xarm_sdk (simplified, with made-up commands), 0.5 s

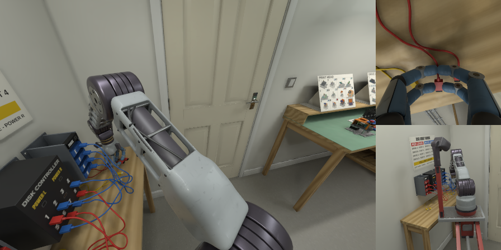R 944 81 843, -6 -6 -100, 69 -72 0, 0, tips 19 -7 131, 18 6 131, -18 14 130, -18 -13 130. Base. Camera 276 132 1414, 65 -56 -51, -65 -76 0
arm.set_servo_cartesian([944.3, 81.2, 843.3, 179.8, 4.8, 43.9])
arm.set_gripper_position(0)
arm.move_thumb(18.8, -7.4, 130.7)
arm.move_index(18.4, 5.6, 130.7)
arm.move_middle(-18.4, 14.4, 130.0)
arm.move_ring(-18.4, -13.4, 130.1)
base.move(0.0, 0.0, 0.0)

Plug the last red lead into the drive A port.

arm.set_servo_cartesian([943.9, 80.3, 851.5, 179.9, 4.9, 43.9])
arm.move_thumb(18.8, 9.5, 117.2)
arm.move_index(18.4, -20.8, 109.2)
arm.move_middle(-18.4, -11.0, 112.3)
arm.move_ring(-18.4, 12.1, 111.6)
base.move(0.1, 0.1, 0.0)
